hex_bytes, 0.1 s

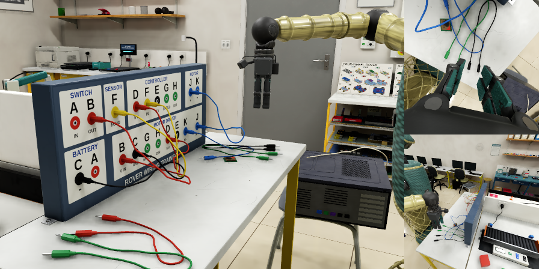R 202 211 1248, 0 100 0, 18 0 98, 38. Camera 1233, 0 25 97, 100 -1 0

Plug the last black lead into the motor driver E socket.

8017FE915800800800AA2
